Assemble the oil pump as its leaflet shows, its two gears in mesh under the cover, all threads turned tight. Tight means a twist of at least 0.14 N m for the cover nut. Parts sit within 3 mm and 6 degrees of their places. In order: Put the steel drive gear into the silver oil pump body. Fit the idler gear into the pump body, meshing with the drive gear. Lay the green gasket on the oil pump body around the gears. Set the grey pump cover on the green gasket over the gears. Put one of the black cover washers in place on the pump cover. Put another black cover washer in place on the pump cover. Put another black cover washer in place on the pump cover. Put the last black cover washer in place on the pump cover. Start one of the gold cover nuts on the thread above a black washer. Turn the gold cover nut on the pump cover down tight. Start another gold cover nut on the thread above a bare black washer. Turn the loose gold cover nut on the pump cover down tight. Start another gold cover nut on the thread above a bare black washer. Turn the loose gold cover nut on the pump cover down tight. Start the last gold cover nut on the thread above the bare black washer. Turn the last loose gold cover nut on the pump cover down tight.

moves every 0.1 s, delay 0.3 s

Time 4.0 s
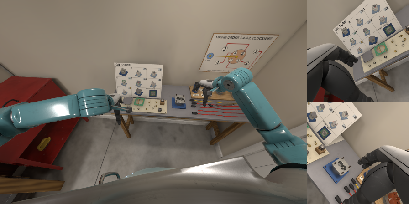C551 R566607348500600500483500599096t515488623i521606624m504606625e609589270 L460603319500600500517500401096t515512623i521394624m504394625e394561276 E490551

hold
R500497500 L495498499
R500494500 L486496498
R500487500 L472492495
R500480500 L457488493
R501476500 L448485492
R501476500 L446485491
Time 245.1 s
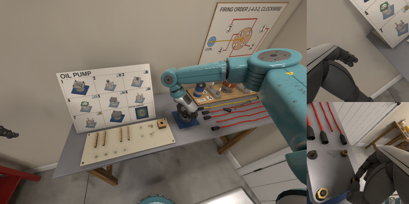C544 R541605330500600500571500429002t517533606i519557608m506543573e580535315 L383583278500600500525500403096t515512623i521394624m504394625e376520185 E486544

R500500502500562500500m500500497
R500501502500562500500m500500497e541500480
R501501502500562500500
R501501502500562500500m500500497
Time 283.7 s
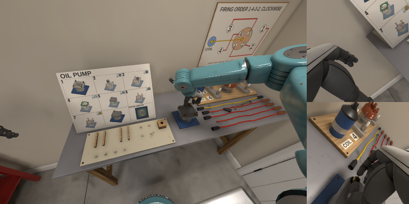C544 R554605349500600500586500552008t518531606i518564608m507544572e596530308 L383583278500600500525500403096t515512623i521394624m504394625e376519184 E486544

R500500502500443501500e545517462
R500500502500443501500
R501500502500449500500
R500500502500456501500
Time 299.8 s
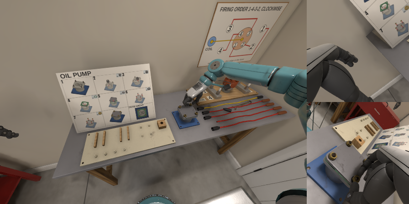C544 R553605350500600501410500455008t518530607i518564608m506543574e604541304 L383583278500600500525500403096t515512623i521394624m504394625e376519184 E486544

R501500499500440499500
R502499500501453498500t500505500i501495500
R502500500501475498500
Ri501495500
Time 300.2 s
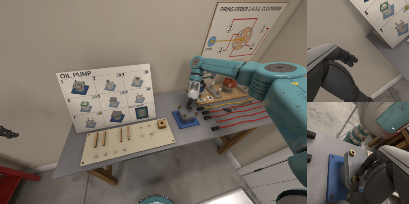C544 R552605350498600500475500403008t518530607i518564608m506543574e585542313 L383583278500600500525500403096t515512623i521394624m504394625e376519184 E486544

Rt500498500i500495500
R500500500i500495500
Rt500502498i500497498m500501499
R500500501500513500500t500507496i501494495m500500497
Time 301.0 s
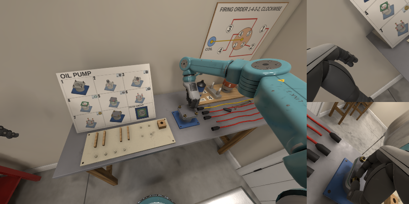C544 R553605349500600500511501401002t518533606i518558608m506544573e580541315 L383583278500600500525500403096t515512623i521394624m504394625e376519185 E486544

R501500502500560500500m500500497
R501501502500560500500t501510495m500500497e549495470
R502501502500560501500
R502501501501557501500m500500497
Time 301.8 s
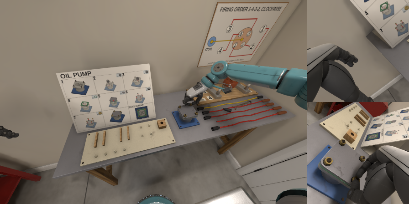C544 R553605351501600500400501496001t518534606i518558608m506543565e612540297 L383583278500600500525500403096t515512623i521394624m504394625e376519185 E486544

R502501500500536500500
R502501499500536500500e505504493
R501501499500538501500
R501500499500539501500
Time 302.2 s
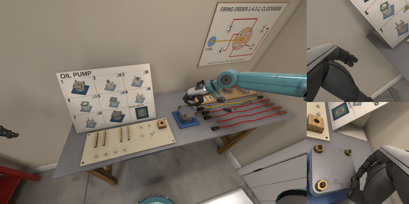C544 R553605351501600500417501556002t518534606i518558608m506544563e620536288 L383583278500600500525500403096t515512623i521394624m504394625e376519185 E486544

R501500499500543500500
R501500499500549500500
R501500499500554500500
R501500499501557500500e467497534
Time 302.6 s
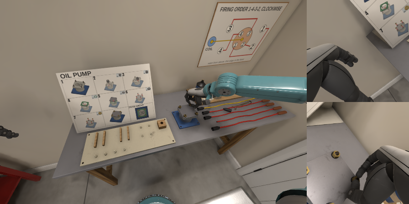C544 R554605350501600499457501590002t518534606i518558608m506545563e621538287 L383583278500600500525500403096t515512623i521394624m504394625e376519184 E486544

R500500499501559500500
R500500499500560500500
R500500499500560500500e456504529
R499500499500560500500e458502524
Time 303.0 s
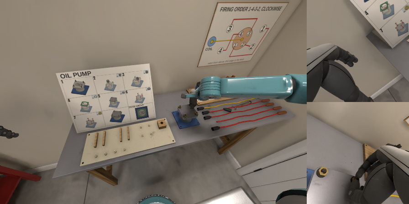C544 R554605350500600499530501595002t518534606i518557608m506545563e611538298 L383583278500600500525500403096t515512623i521394624m504394625e376519185 E486544

R499501499500560500500e458492520
R499501499499559500500e459482516 Le499504500
R499500500500549500500t500506497i501493496e469486511
R499500500500527500500t500501500i500499500
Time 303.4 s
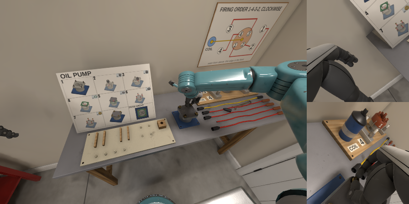C544 R554605349500600500592500540002t518534606i518557608m506545563e594539310 L383583278500600500525500403096t515512623i521394624m504394625e376519185 E486544

Rt500499500i500501500
Rt500498500i500502500
Rt500497500i500503500
Rt500497500i500503500
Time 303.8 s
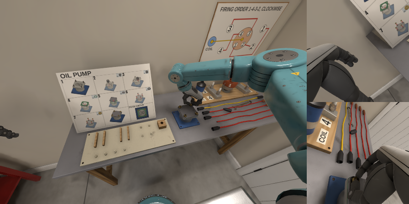C544 R554605349500600500597500476002t518534606i518557609m506545563e582534314 L383583278500600500525500403096t515512623i521394624m504394625e376520184 E486544

Rt500497500i499505500m500499503
R500500500500497500500t500499500i499504499m500499506
R501500500500478500500i500502499
R501500501500456500500t500501500m500500506
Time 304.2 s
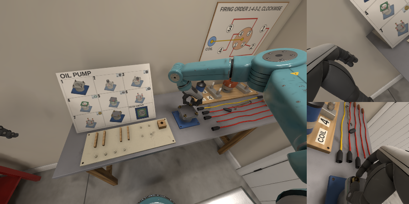C544 R553605349500600500597500475007t518531607i518560609m506545563e582534314 L383583278500600500525500403096t515512623i521394624m504394625e376520184 E486544

R502500501500443500500m500500506e529486487
R502499501500440500500
R501499501500440501500m500500503
R500501501500440501500
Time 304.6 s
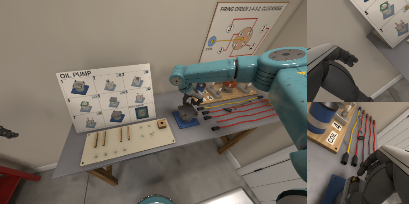C544 R554605349500600499600500506009t518530607i518564608m506543569e586533313 L383583278500600500525500403096t515512623i521394624m504394625e376520184 E486544

R500501501500439500500
R500500501500440500500
R500499501500443500500
R501500502500445500500
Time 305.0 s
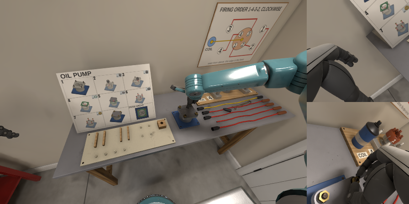C544 R554606350500600499551501586008t518530606i518564608m506543574e607531301 L383583278500600500525500403096t515512623i521394624m504394625e376520184 E486544

R501500502500452501500
R500499502500460501500
R500500502500465501500
R500500502500466500500
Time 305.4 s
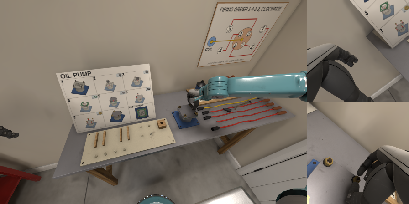C544 R554606350502600499472501596008t518530606i518564608m506543574e619534289 L383583278500600500525500403096t515512623i521394624m504394625e376520184 E486544

R500500502500467500500
R500500501500466500500
R499500500500466500500
R499500500500463500500
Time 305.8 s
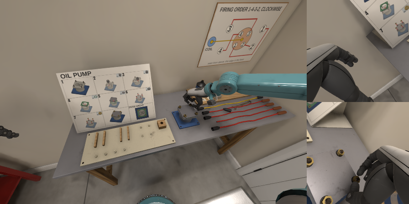C544 R554606350501600499433501574008t518530606i518564608m506543574e620534287 L383583278500600500525500403096t515512623i521394624m504394625e376520184 E486544

R498500500500456500500
R498500499500450501500
R498500499500445501500
R498500499500442500500
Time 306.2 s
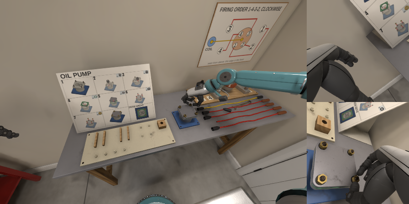C544 R553605351501600500406501533008t518530606i518564608m506543574e617536291 L383583278500600500525500403096t515512623i521394624m504394625e376520184 E486544

R498500499500439500500e450504535
R499500498500439499500
R500500499501439499500
R501500498501439499500e455500520
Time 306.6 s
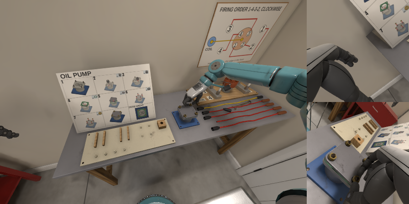C544 R553605351500600501409500459008t518530606i518564608m506543574e605541303 L383583278500600500525500403096t515512623i521394624m504394625e376520184 E486544

R501500498500439498500
R501499499501443498500t500503500i500497500e473491508
R501500500501463499500t500505500i500495500
R502500501500485499500i500495500
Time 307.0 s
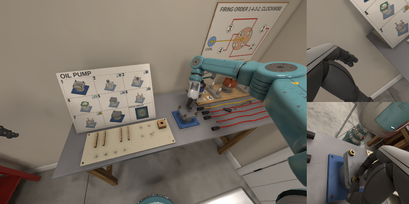C544 R552605350498600500473500404008t518530606i518564608m506543574e585542313 L383583278500600500525500403096t515512623i521394624m504394625e376520184 E486544

R502501501500497499500i501495500
Rt500497500i500495500
Rt500498499i500499499
R500500500500504500500t501503498i501496497m500500499
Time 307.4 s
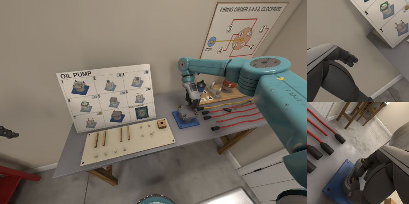C544 R552605349499600500527500404003t517533607i518560608m506543574e578539316 L383583278500600500525500403096t515512623i521394624m504394625e376520185 E486544

R500500501500525500500t501508496i501493495m500500497
R499500502501547500500t501510495i502490494
R500500502501558500500m500500497e530503491
R500500502500561500500t501511495i502488494m500500497
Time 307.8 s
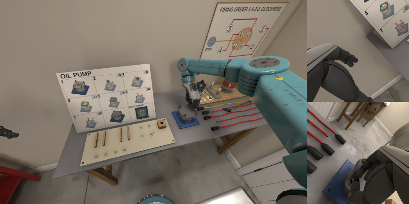C544 R553605349499600500526500403002t517533606i518558608m506543574e578540316 L383583278500600500525500403096t515512623i521394624m504394625e376520185 E486544

R501501502500561500500m500500497e546497480
R501501502500561501500m500500497
R502501502500561501500m500500497
R502501502500561501500e547494465
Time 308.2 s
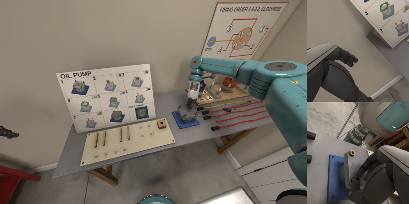C544 R552605350500600501453501412001t518534606i518558608m507543570e589541312 L383583278500600500525500403096t515512623i521394624m504394625e376520184 E486544

R502501501500558500500m500500497
R502501501500554500500
R502501501500547501500
R502501500501540501500m500501498e515493482
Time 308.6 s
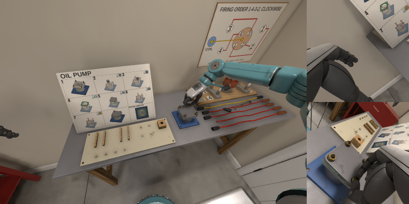C544 R553605351501600501401501489001t518534606i518558608m507543566e613538296 L383583278500600500525500403096t515512623i521394624m504394625e376520184 E486544

R502501500500536501500
R502501499500535501500e508499489
R501501499500535500500e506509492
R501501499500536500500
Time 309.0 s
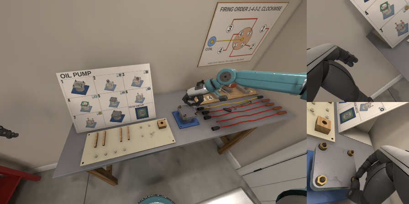C544 R553605351501600500411501546002t518534606i518558608m507544564e619536289 L383583278500600500525500403096t515512623i521394624m504394625e376520184 E486544

R501501499500538500500
R501501499500542500500
R501501499501547500500
R501501499501551500500
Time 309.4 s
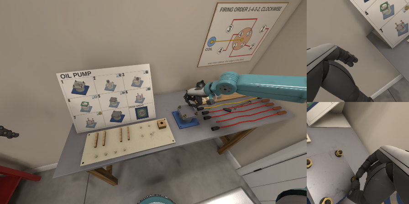C544 R553605351501600499444501583002t518534606i518558608m507544563e621538286 L383583278500600500525500403096t515512623i521394624m504394625e376520184 E486544

R501501499500556500500e467497534
R500501499500560500500
R500500499500561499500
R500500499500561499500e455505531
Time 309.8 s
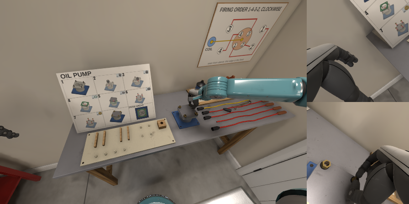C544 R554605350500600500507500600002t518534606i518557608m507544563e616539293 L383583278500600500525500403096t515512623i521394624m504394625e376520185 E486544

R499501499500561500500e458503525
R499501499499561500500e457492521
R499501499499561500500e458482517
R499500499500550499500t500506497i501493496e468484511
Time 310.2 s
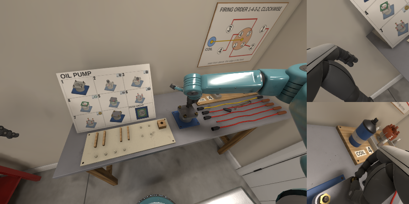C544 R554605350500600500580501560002t518534607i518557609m507544563e599539307 L383583278500600500525500403096t515512623i521394624m504394625e376520184 E486544

R499500500500527500500t500501500i500499500
Rt500499500i500501500
Rt500498500i500502500
Rt500497500i500503500
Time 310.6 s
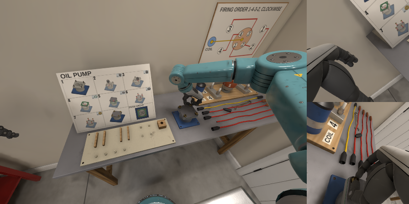C544 R554605349500600500598500482002t518534606i518557609m507544563e583535314 L383583278500600500525500403096t515512623i521394624m504394625e376520184 E486544

Rt500497500i500503500
Ri499505499m500499505
R500500500500497500500m500499506
R501500500500479500500m500501507e507492497
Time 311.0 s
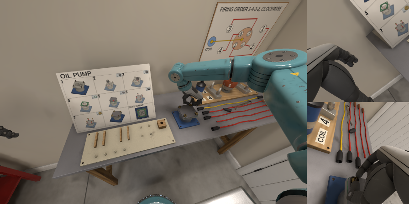C544 R553605349499600500597501475005t518532606i518559609m507544563e582535314 L383583278500600500525500403096t515512623i521394624m504394625e376520184 E486544

R501500501500457500500m500500506
R502500501500445500500m500500505
R501500501500442500500e534490484
R501500501500442500500
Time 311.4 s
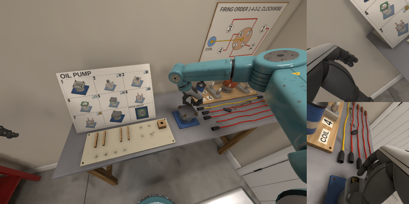C544 R553605349499600500599501486009t518530606i518564608m507544569e583533314 L383583278500600500525500403096t515512623i521394624m504394625e376520184 E486544

R500500500500442500500i500499500m500500501
R500500501500442500500
R500500501500442500500e548513464
R500500502500443501500t500501500
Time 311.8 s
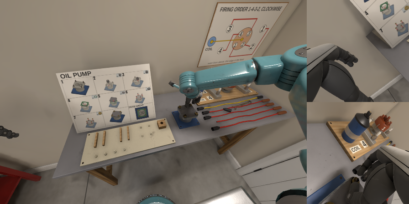C544 R554605350500600499578501563009t518530606i518564608m507544573e596530308 L383583278500600500525500403096t515512623i521394624m504394625e376520184 E486544

R501500502500446501500t500502500i500498500
R501499502501463501500t500505500i501495500
R501499502501484501500
Ri501495500
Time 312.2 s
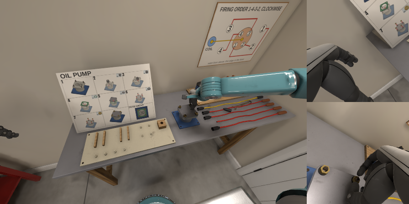C544 R554605350501600499505501600009t518530606i518564608m507543574e614533294 L383583278500600500525500403096t515512623i521394624m504394625e376520184 E486544

Rt500501500i500495500
Rt500497500i500495500
R501501500500501500500t500501498i500497498
R501501499499517499500t501503498m500500498
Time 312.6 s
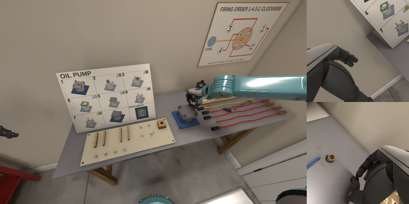C544 R554605350500600500472500596002t518534607i519558608m507543574e619535289 L383583278500600500525500403096t515512623i521394624m504394625e376520184 E486544

R501501498499538500500t501505498i501496497m500500497
R500501498500551500500i501494497m500500497
R500501498500554500500t500505498m500500497e465495533
R499501499500554500500i501493497m500500497
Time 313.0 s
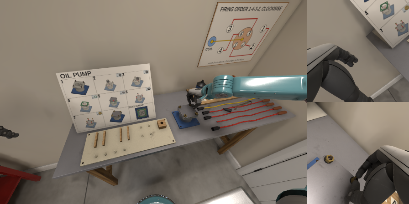C544 R554605350501600499488501599002t518534606i518557608m507544573e616535292 L383583278500600500525500403096t515512623i521394624m504394625e376520184 E486544

R499501499500553499500t500506497i501492496m500500497
R499501499500546499500i502492496m500500497e465503524
R499501499500536499500t501507496
R499501500500529500500t501508496i502491495
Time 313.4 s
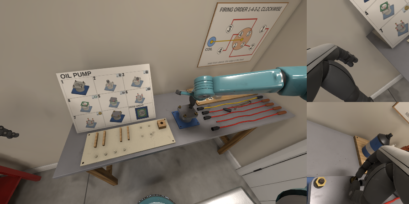C544 R554605350499600499559501581001t517534606i518557608m507544569e602534305 L383583279500600500525500403096t515512623i521394624m504394625e376520185 E486544

R499501500500526500500t501507497i501492496m500501499
R499501501500518500500t500503498i500497498m500501500
R499501501500509499500t500499500i500501500m500500501
hold
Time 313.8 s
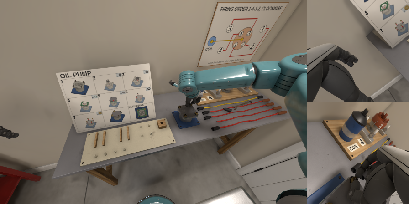C544 R554605349499600499589501546001t518534606i519557608m507544567e595535309 L383583278500600500525500403096t515512623i521394624m504394625e376520184 E486544

Rt500497500i500502500
R500501500500500500500t500497501i500503500
Rt500496500i499506500m500500501
Rt500499500m500499504
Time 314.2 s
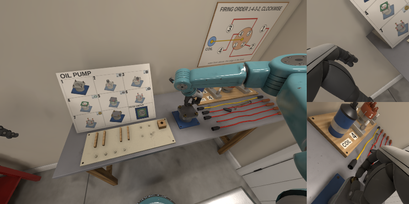C544 R554605349500600499595500531002t517533606i519558608m507544567e591536311 L383583278500600500525500403096t515512623i521394624m504394625e376520184 E486544

R500500500500491500500m500500505e505495497
R500500501500470500500m499500505
R501500502500452500500i500500499
R501500501500444500500e540494475
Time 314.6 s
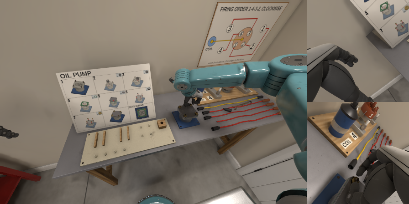C544 R554605349500600499595500531009t517529606i518563608m507544569e591536311 L383583278500600500525500403096t515512623i521394624m504394625e376520184 E486544

R500500501500442501500m500500501
R499500501500442501500
R500500501500451500500
R501500500501472500500
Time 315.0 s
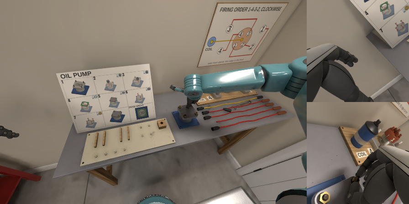C544 R554606350500600499554500584008t517530606i518564608m506543574e607534301 L383583278500600500525500403096t515512623i521394624m504394625e376520184 E486544

R500500500t500504500i500496500
Rt500505500i500495500
hold
Rt500501500i500495500
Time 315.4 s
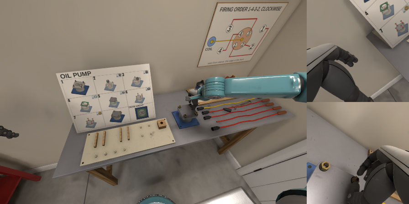C544 R554605350501600500500500600008t517530606i518564608m506543574e616536293 L383583278500600500525500403096t515512623i521394624m504394625e376520184 E486544

Rt500497500i500495500
Ri500495500
Rt501503498i501498498m500500499
Ri501498498m500500498
